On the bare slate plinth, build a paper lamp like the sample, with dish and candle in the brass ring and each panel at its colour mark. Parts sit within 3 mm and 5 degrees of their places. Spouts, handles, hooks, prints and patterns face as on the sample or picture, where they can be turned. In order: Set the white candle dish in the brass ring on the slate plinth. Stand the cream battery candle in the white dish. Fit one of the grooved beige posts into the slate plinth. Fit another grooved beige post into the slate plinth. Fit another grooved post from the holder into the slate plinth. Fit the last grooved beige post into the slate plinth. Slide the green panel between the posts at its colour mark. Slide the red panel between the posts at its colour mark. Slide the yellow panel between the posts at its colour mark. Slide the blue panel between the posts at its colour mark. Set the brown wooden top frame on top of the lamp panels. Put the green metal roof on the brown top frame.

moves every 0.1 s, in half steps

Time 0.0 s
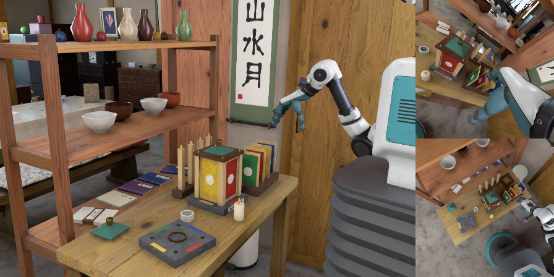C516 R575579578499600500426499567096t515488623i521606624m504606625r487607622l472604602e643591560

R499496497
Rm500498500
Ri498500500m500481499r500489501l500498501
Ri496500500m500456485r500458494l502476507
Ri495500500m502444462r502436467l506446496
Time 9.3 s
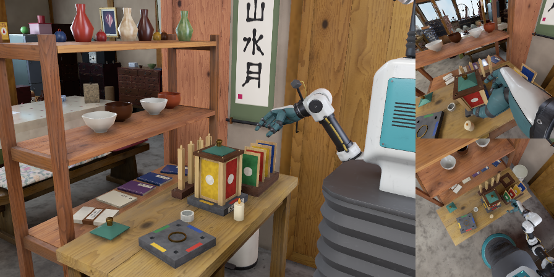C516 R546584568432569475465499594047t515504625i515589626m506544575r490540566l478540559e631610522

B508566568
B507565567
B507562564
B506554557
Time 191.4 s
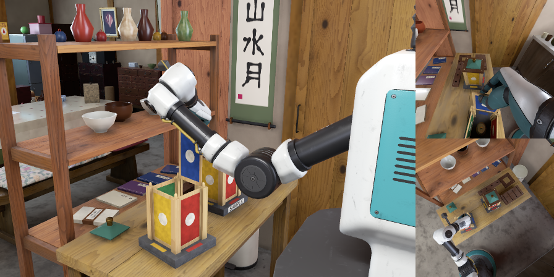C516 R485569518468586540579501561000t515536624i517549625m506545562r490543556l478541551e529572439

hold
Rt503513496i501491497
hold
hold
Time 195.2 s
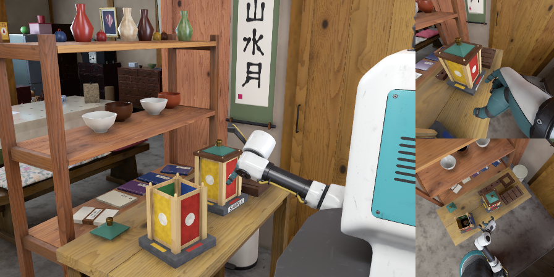C516 R527613532452583529552500586048t515503624i515590625m507543574r490540566l478539560e592596445

R606536533503474504500
R598546531503476504500
R588556529501478503500
R564560519501482503500
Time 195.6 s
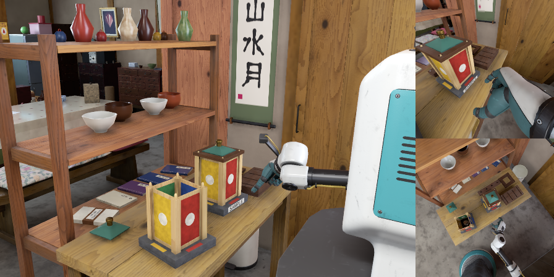C516 R545624538446581521537500593048t515503624i515590625m507543574r490540566l478539560e623581454

R541558513
R515544505500494500500
R504532500500498500500
hold
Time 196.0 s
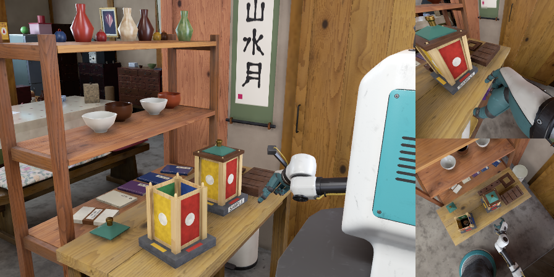C516 R549632539444581519534501594048t515503624i515590625m507543574r490540566l478539560e626580452

hold
hold
R500498500
R498498499
B500499500
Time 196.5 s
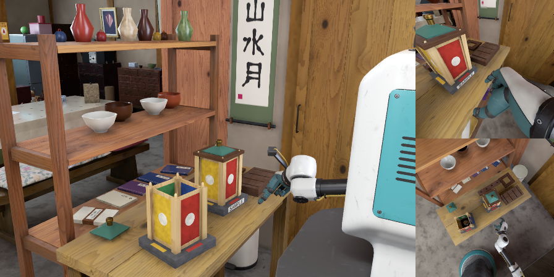C516 R549632540444581520534500594048t515503624i515590625m507543574r490540566l478539560e626581452

B501495501
B502490503
B503484504
B504479506
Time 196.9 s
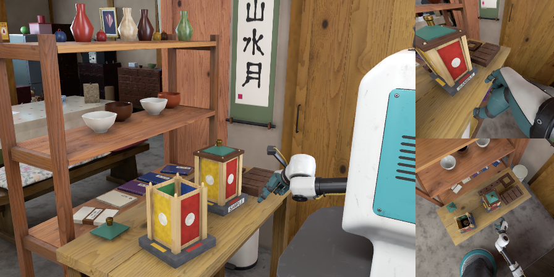C516 R549632541444581520533500594048t515503624i515590625m507543574r490540566l478539560e626581456

B505473507
B506469508
B506464509
B507461510
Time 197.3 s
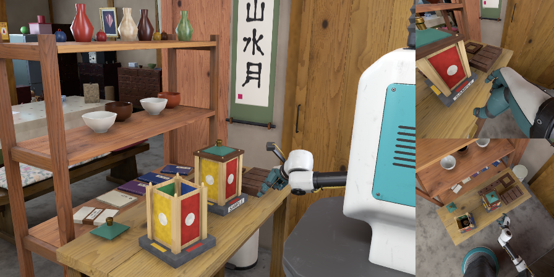C516 R550632554444581518531500595048t515503624i515590625m507543574r490540566l478539560e629581469

B508456511
B509453512
B510449514
B511447514
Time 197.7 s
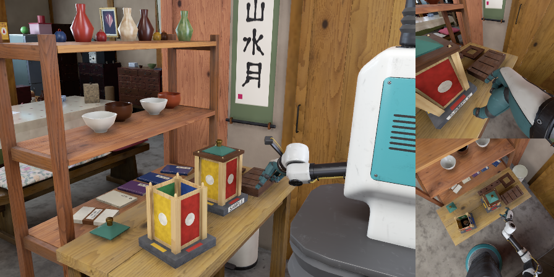C516 R550632571443581516528500596048t515503624i515590625m507543574r490540566l478539560e632581489

B511445514
B511443514
B511442515
B511442515
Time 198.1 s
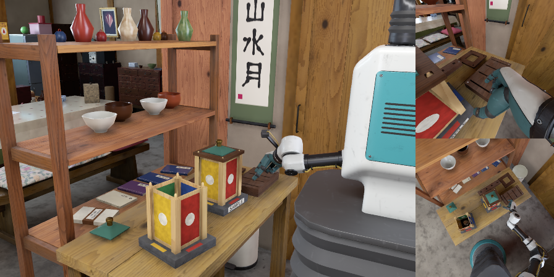C516 R550632593442581514524500597048t515503624i515590625m507543574r490540566l478539560e635581514

B511442516
B511442515
B511443515
B511445514
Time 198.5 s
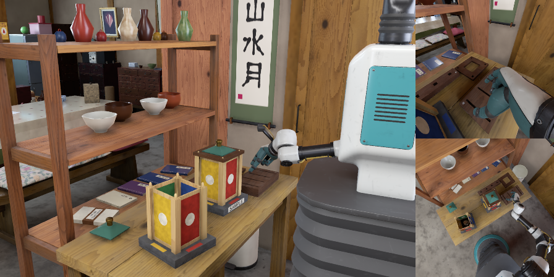C516 R548632612442581512520500598048t515503624i515590625m507543574r490540566l478539560e637581539

B510447514
B510449513
B509452513
B508455512
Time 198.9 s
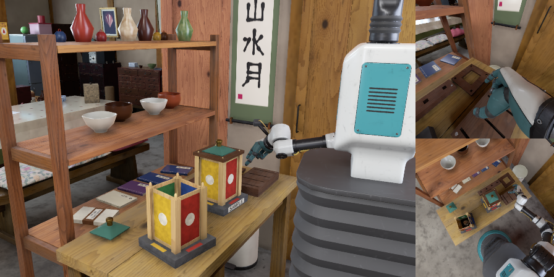C516 R546632634442581509516500599048t515503624i515590625m507543574r490540566l478539560e638581562

B507460510
B507464509
B506468508
B505473507
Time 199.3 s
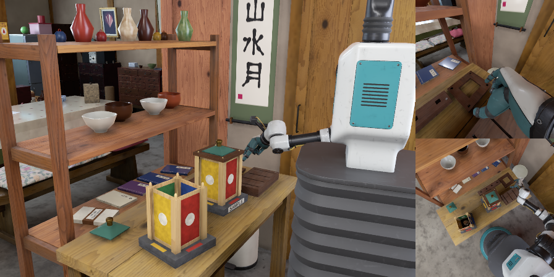C516 R544632648441581507513500599048t515503624i515590625m507543574r490540566l478539560e638581578

B504478506
B503484504
B502490503
B501495501
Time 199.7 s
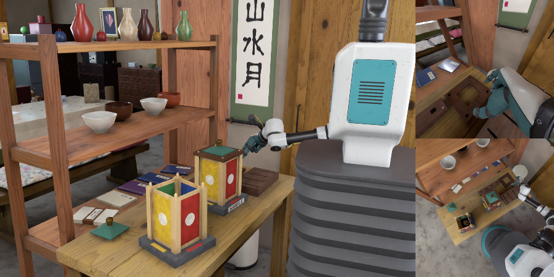C516 R543633655441581507512501599048t515503624i515590625m507543574r490540566l478539560e638581586

hold
hold
hold
hold
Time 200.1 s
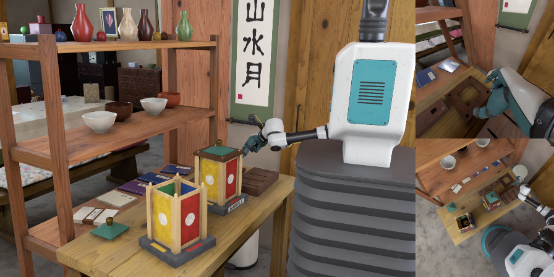C516 R543632654441581507512500599048t515503624i515590625m507543574r490540566l478539560e638581587

hold
R498506510500508500500
R494516517501516503500
R491530529502524505500
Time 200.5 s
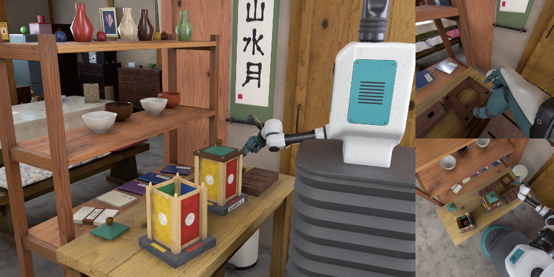C516 R543634657441580510517500599048t515503624i515590625m507543574r490540566l478539560e635584585

R489538537502530505500
R488544543502536505500
R487544541502536505500
R488536534503530504500
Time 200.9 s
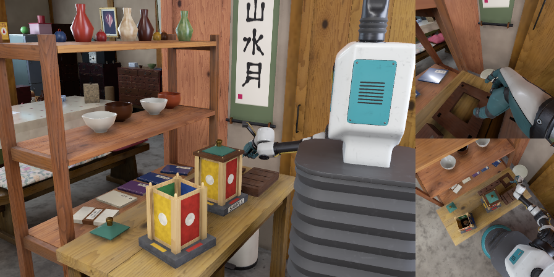C516 R541642665442578523538501593048t515503624i515590625m507543574r490540566l478539560e620592580

R492526527503524504500
R496516518502516501500
R498510508502510501500
hold
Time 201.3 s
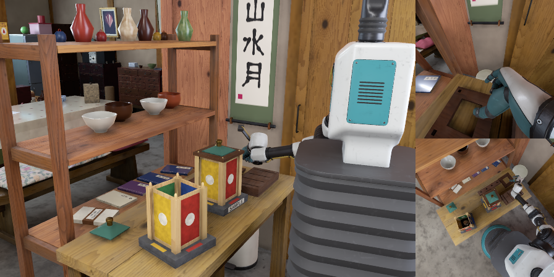C516 R539647670444577531548500587048t515503624i515590625m507543574r490540566l478539560e611593578

hold
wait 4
R500496500
hold
hold
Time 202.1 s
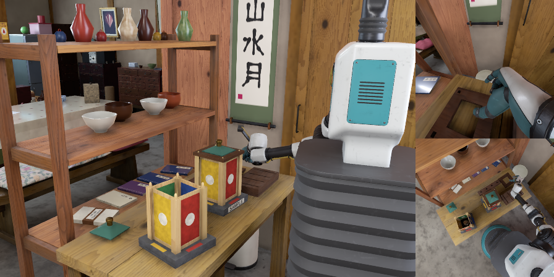C516 R540647670444577532549500587048t515503624i515590625m507543574r490540566l478539560e610593578

R498496499
hold
hold
hold
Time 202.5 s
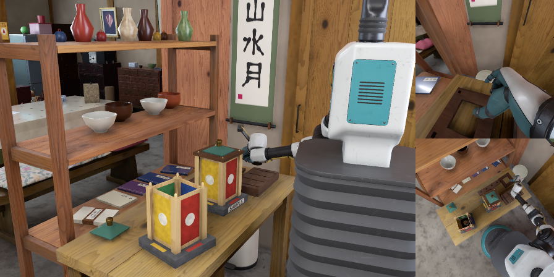C516 R539647670444577532549500587048t515503624i515590625m507543574r490540566l478539560e610593578

R489512504500502500500t500505500i500495500
R478526509
R469536514i500495500
R471534515t500504500i500495500
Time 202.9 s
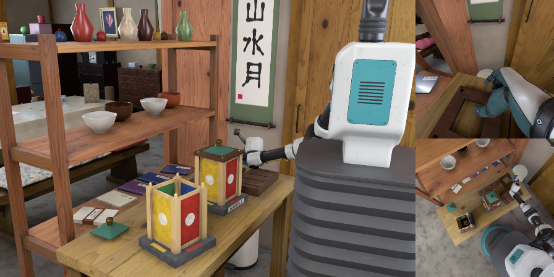C516 R535653673444577532550500587041t515508624i515585625m507543574r490540566l478539560e602593578

R478526509t500504500i500495500
R487514505i500495500
R496504500t500504500i500495500
Ri500495500
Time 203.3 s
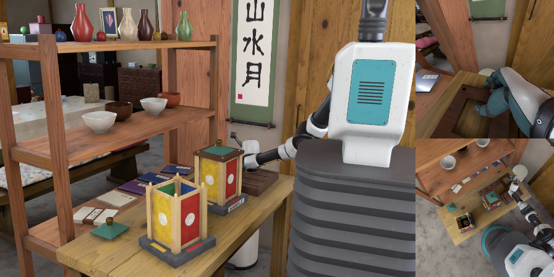C516 R533656674445577532550500587034t515512624i515579625m507543574r490540566l479539560e593591579

Rt500503500i500495500
Rt500504500i500495500
Rt500504500i500495500
Rt500504500i500495500
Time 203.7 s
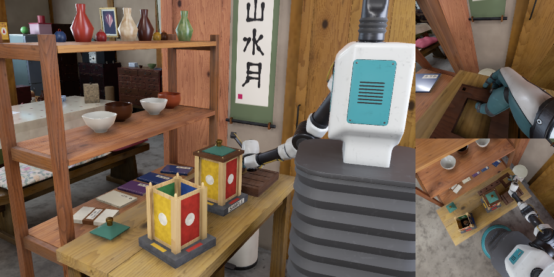C516 R532656674445577532550500587027t515516624i515573625m507543574r490540566l479539560e593591579

Rt500504500i500495500
Rt500504500i500495500
Rt500505500i500495500
Rt500505500i500495500
Rt500501500i500498500
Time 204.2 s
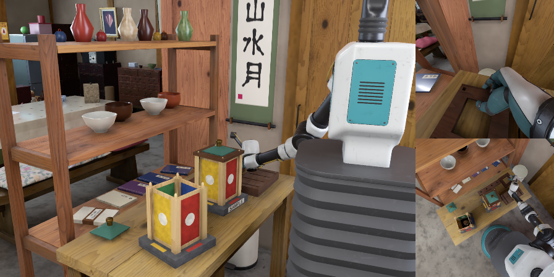C516 R532656674445577532550500587020t515521625i515568626m507543574r490540566l479539560e593591579

Rt501507499i501492498m500500499r500500499l500500499
Rt501513497i502486496m500500497r500500497l500500497
Rt501518496i502483495l501500497
Rm500500497r500500497
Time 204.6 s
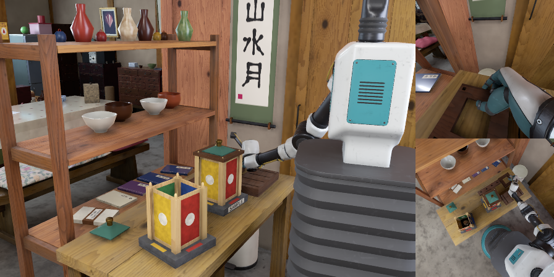C516 R532656674445577532550500587018t515521624i515566625m507543571r490540563l479539557e593591579

Rt501519496i502483495m500500497r500500497l501501497
Ri503483495m500500497
Rm500500497r500500497
R502494496m500500497r500500497l500500498
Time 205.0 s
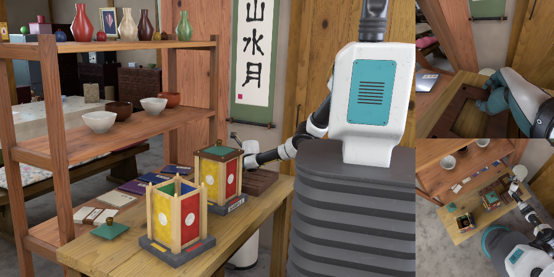C516 R532656674445577532550500587018t516521625i515565625m507544568r490540560l479540554e593591579

R503476495
R503452493t500517496i502486496m500500497r500501497l500500498
R504424482503500504500t500511498i501491498m500500497l500501498
R507408472502502505500t502510498i501492498
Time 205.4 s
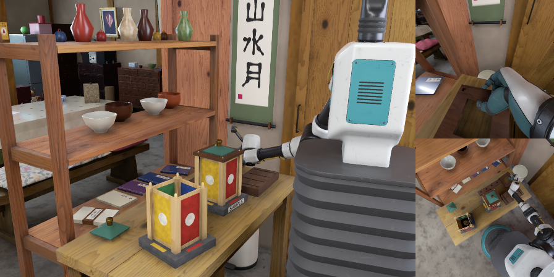C516 R533647672444576533550500587019t513521625i515566625m507544564r491541557l479541552e600593578

R508398460504502506500t503512498i501490498m500501498r499501499
R509392453504504506500t503514497i501488497l500501499
R510392447504504506500t504516497i502486496r499501499
R508390446505504509500t503517496i502484495r500502499
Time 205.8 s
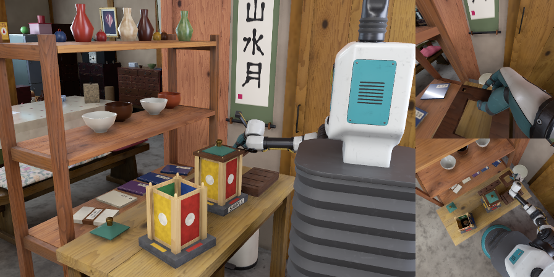C516 R535627663442573536552500585019t514521625i515566625m507545563r490542556l478542551e615593579

R509390444505504509500t504519496i503483495
R510392447505504509500
R510392447504504506500
R508392446504504506500
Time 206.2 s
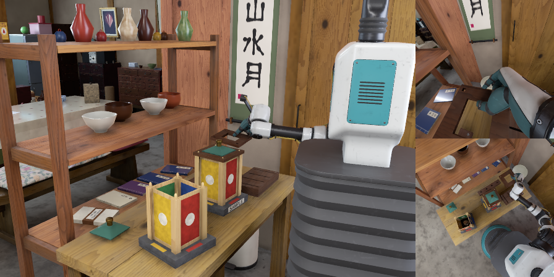C516 R537606653439569540555500584019t514521625i516566625m507545563r490543556l478542551e624589582

R508392446506504507500
R507394448506504507500
R505410456504504506500
R504426464504502506500
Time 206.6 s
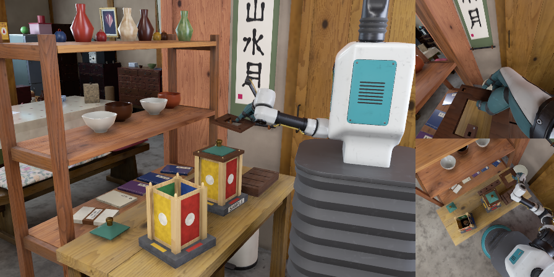C516 R538588644437565543556500583019t514521625i516566625m507545563r490543556l478542551e627586586

R502448477502502505500
R501466483
R500482491
R498490495
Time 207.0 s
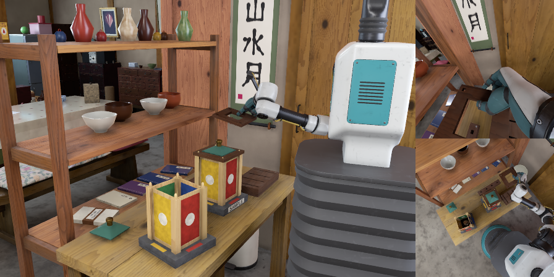C516 R539582642436563544557500582019t514521625i516566625m507545563r490543556l478542551e627584588

hold
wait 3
Rt505519495
R495498496
hold
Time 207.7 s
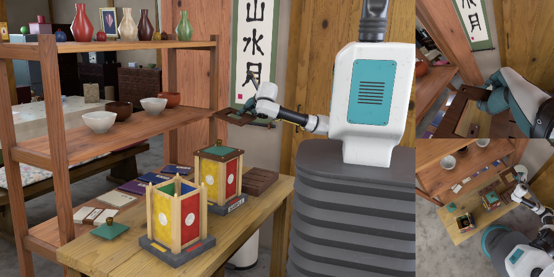C516 R539582642436563544557500582018t515522624i516566626m507545563r490543556l478542551e627584588

hold
hold
B500501500
B501506500
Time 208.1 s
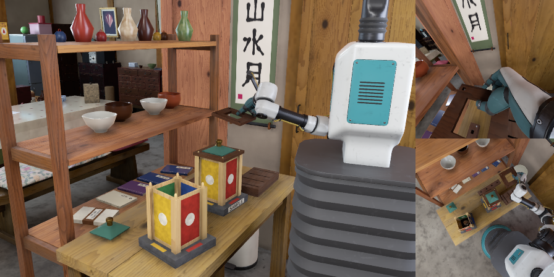C516 R539582641436563544557500582018t516522624i516566626m507545563r490543556l478542551e626585587

B503513500
B505522499
B507530499
B509538499
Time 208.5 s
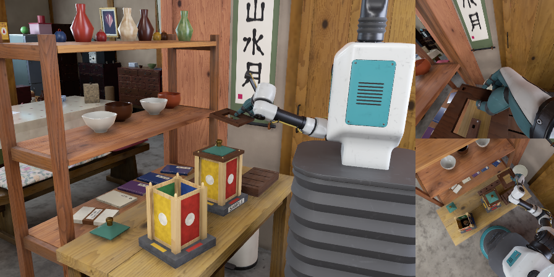C516 R535582635436563544557500582018t516522624i516566626m507545563r490543556l478542551e622586579

B510545499
B512551499
B513557499
B514561499
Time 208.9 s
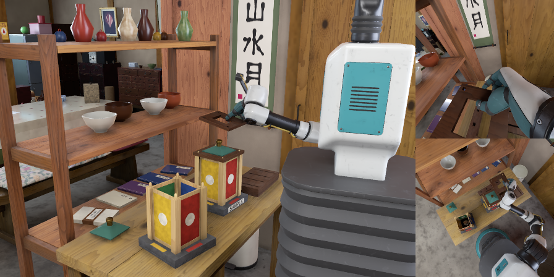C516 R526582619436563544557500582018t516522624i516566626m507545563r490543556l478542551e611585562

B515566499
B516569498
B517571498
B517573498
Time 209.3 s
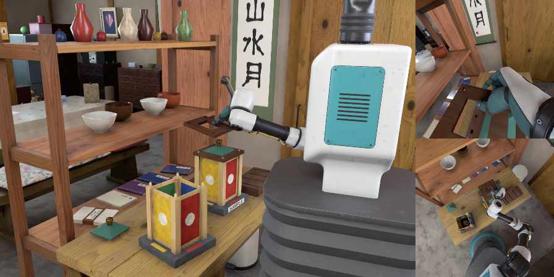C516 R510582593437563544558500582018t516522624i516566626m507545563r490543556l478542551e597585538

B517574499
B517573499
B517573499
Rt502518496 B516569498
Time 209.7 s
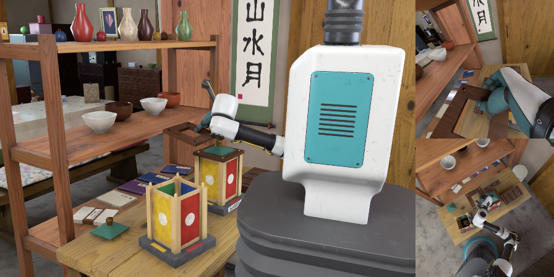C516 R494582567437563545558500582018t516522624i516566626m507545563r490543556l478542551e581585512

B515567498
B514562498
B513557499
B512551499
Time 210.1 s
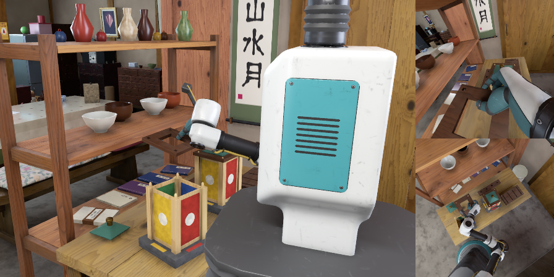C516 R480582544437563545558500581019t515522624i516566626m507545563r490543556l478542551e567585489

B510545499
B509538499
B507531500
B505523500
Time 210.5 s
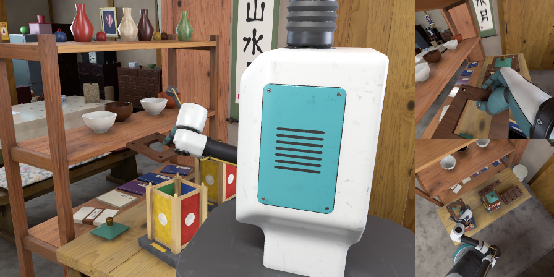C516 R471582530437563545559500581019t515522624i516566626m507545563r490543556l478542551e559584475

B503515500
hold
hold
hold
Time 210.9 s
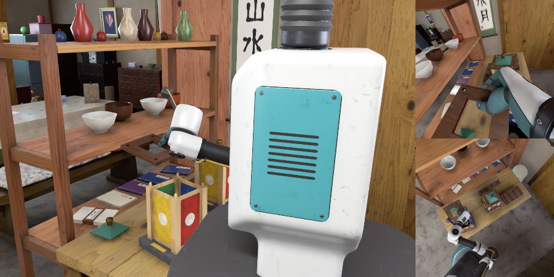C516 R469582527437563545559500581019t515522624i516566626m507545563r490543556l478542551e557584472

hold
hold
hold
hold
